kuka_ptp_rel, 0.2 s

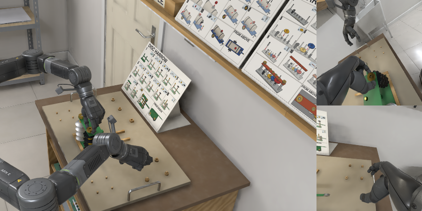R joints 123 68 -114 106 -105 50 -106, 563 -304 162, 14 40 -91, 94 -34 0, 69, tips 15 5 124, 24 89 125, 6 89 125, -10 41 66, -21 39 60. L joints 97 21 -79 91 95 -65 -9, 486 -54 153, 0 1 -100, -20 98 1, 15, tips 16 -25 124, 15 -66 125, 7 -45 63, -10 -43 56, -22 -41 51. Torso joints 214. Base. Camera 64 -1255 1157, 43 71 -56, 88 -46 9

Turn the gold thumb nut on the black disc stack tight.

R: PTP_REL {A1 0.00, A2 0.01, A3 0.00, A4 -0.06, A5 0.06, A6 -0.02, A7 -0.09}
R: GRIP(69.5)
L: PTP_REL {A1 2.16, A2 0.56, A3 -2.66, A4 7.10, A5 -14.56, A6 -0.38, A7 28.83}
L: GRIP(17.2)
